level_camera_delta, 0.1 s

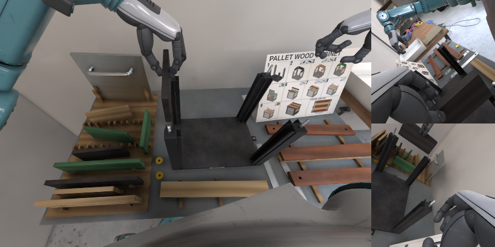R 398 215 356, 0 100 0, -91 0 41, 19, tips 17 23 106, 17 71 107, 6 44 74. L -46 193 282, 0 100 0, -100 0 -6, 9, tips 15 -35 124, 24 -58 125, 6 -59 125. Base. Head -16 56. Camera 555, 0 82 57, 100 0 0

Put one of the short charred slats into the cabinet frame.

R500500500500500500501t500500500i500500500m500500500 L502512499500501500491t502484494i499508497m500508496 E501500
